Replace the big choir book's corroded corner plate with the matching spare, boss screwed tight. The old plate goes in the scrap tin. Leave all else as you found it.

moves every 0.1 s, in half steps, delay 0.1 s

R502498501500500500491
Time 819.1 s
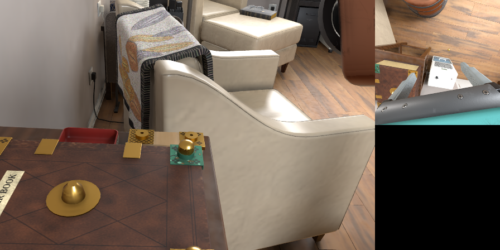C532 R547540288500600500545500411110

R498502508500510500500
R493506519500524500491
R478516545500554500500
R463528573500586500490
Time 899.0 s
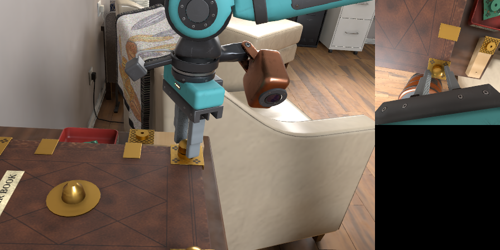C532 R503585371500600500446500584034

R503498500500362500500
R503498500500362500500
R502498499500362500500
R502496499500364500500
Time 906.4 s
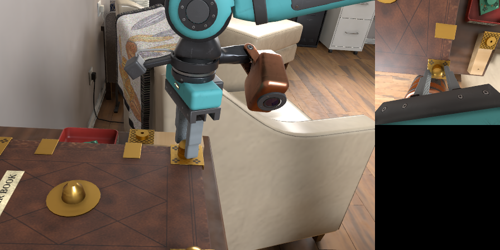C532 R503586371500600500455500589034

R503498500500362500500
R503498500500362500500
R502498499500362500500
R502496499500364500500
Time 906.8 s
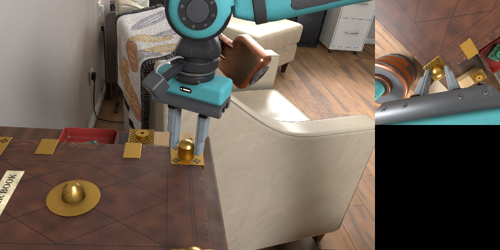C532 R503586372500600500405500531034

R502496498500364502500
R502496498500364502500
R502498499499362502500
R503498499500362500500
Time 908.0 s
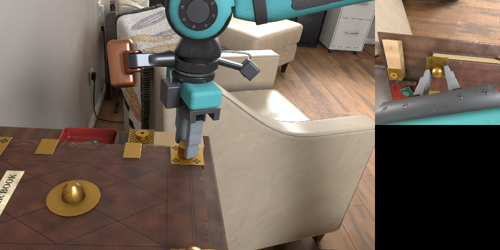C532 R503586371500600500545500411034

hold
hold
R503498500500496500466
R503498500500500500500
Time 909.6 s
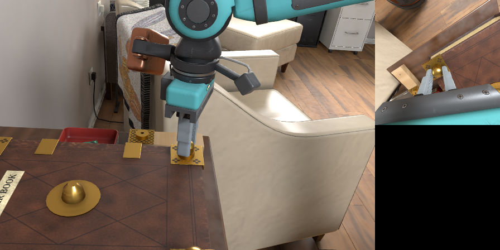C532 R503586371500600500463500407024

R502498499500640500500
R502498499500640500500
R503498500500638500500
R503498499500638500500
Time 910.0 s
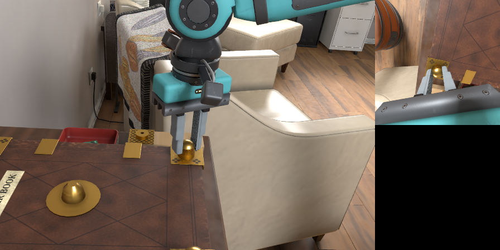C532 R503586371500600500407500462024

R502498499500638500500
R502498500500638500500
R502498500500632500500
R502498499500596500500
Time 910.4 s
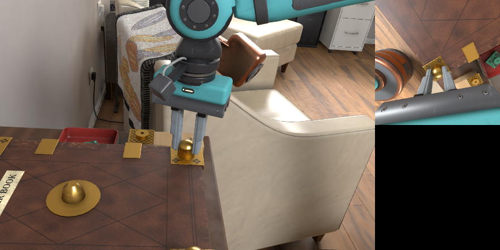C532 R503586371500600500408500539024

hold
hold
hold
R503498500500504500500
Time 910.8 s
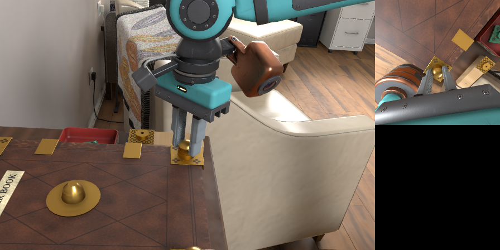C532 R503586371500600500424500565025

hold
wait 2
R503498500500502500520
hold
hold
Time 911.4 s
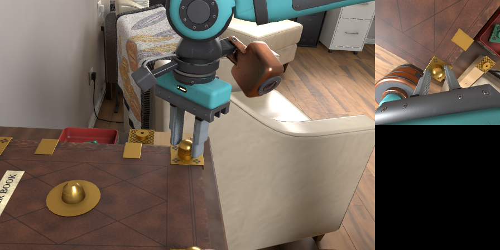C532 R503586371500600500425500566044

R502496499
R502490499500500500510
R502480499
R502458499500500500510
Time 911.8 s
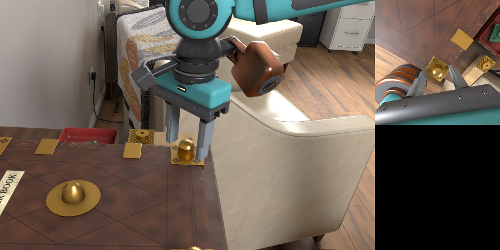C532 R503585371500600500425500566055

R503432497
R504410499500500500510
R503398500
R503408500500500500505
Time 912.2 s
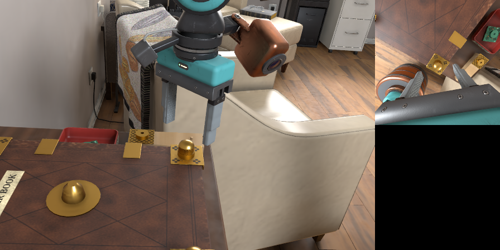C532 R504575371500600500425500566075

R501430499
R501456499
R501476499
R503486500
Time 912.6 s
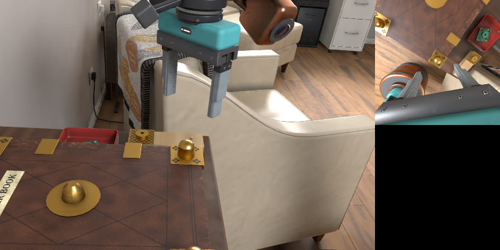C532 R503564371500600500425500566080

hold
hold
hold
hold
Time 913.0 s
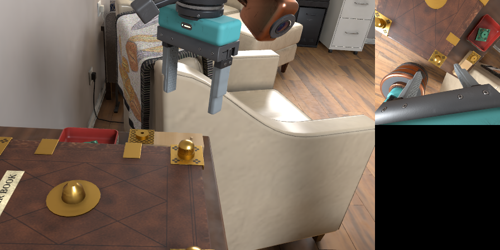C532 R503563371500600500425500566080

hold
hold
hold
hold
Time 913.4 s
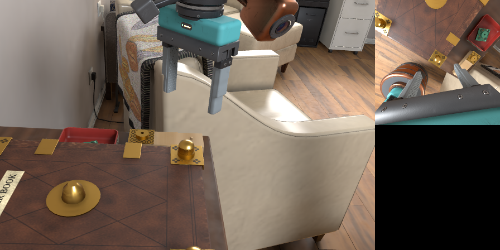C532 R503563371500600500425500566080

hold
hold
hold
hold
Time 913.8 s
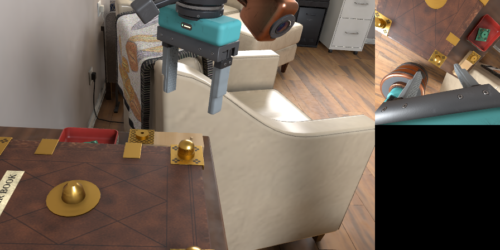C532 R503563371500600500425500566080

done
